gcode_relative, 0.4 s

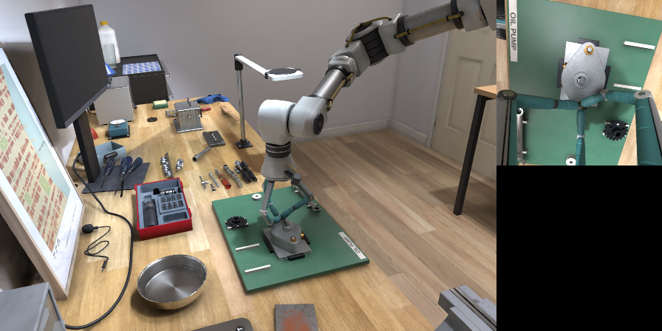R 523 -386 37, 0 0 -100, 91 -40 0, 8, tips 0 -8 166, 11 3 168, -8 8 168. Base. Camera 834 381 605, -26 -86 -43, -95 32 -5

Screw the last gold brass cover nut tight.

G91 G1 X-0.4 Y-0.7 Z-0.1 A0.1 B0.0 C-3.6 S0.0
M100 (thumb) 0.0 2.1 -1.6
M100 (index) -4.3 -1.2 -3.0
M100 (middle) 3.1 -3.3 -3.0
